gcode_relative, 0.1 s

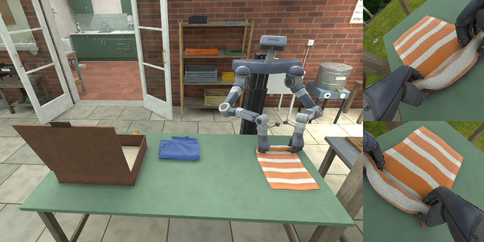R 532 -94 823, -42 10 -90, 91 11 -41, 11, tips 15 33 124, 21 59 126, 4 59 125, -13 60 122, -27 62 109. L 528 90 821, -25 -10 -96, -96 13 23, 7, tips 17 -38 122, 21 -61 124, 4 -61 124, -12 -59 122, -28 -61 110. Base. Camera 1671 -611 1744, -85 -5 -52, -5 100 -2

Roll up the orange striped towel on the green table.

T1 G91 G1 X0.0 Y0.0 Z0.0 A0.0 B0.0 C0.0 S8.4
T1 M100 (little) -0.1 -1.1 0.0
T2 G91 G1 X1.6 Y0.0 Z0.3 A0.0 B2.9 C0.0 S0.0
